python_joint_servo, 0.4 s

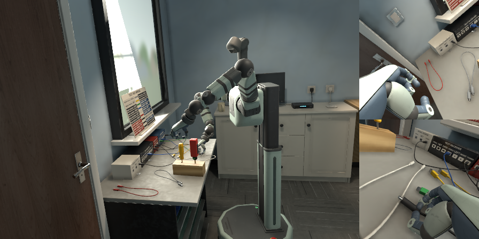R joints 87 41 13 124 -44 35 -64, 340 -131 -3, -6 50 -86, 99 10 -1, 0, tips 15 30 89, 16 45 91, 6 37 54, -8 35 48. L joints 169 34 -23 107 -7 -25 -39, 477 382 306, -3 -17 -99, -99 16 0, 13, tips 14 -21 91, 14 -58 92, 6 -37 62, -8 -34 56. Torso joints 734. Base. Camera 470 1653 739, 0 -97 -25, -100 2 -8
right.servo_j([1.523, 0.721, 0.222, 2.168, -0.766, 0.605, -1.121])
right.gripper.move(0.000)
right.move_thumb(0.015, 0.030, 0.089)
right.move_index(0.016, 0.045, 0.091)
right.move_middle(0.006, 0.037, 0.054)
right.move_ring(-0.008, 0.035, 0.048)
left.servo_j([2.948, 0.594, -0.395, 1.873, -0.122, -0.445, -0.677])
left.gripper.move(0.013)
left.move_thumb(0.014, -0.021, 0.091)
left.move_index(0.014, -0.058, 0.092)
left.move_middle(0.006, -0.037, 0.062)
left.move_ring(-0.008, -0.034, 0.056)
torso.move(0.734)
base.move(0.000, 0.000, 0.000)

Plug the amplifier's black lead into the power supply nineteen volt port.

right.servo_j([1.608, 0.744, 0.193, 2.246, -0.739, 0.620, -1.124])
right.move_thumb(0.015, 0.033, 0.089)
right.move_index(0.016, 0.042, 0.090)
right.move_middle(0.006, 0.038, 0.053)
right.move_ring(-0.008, 0.036, 0.047)
left.servo_j([2.950, 0.593, -0.396, 1.875, -0.122, -0.445, -0.678])
left.gripper.move(0.014)
left.move_middle(0.006, -0.036, 0.062)
left.move_ring(-0.009, -0.034, 0.056)
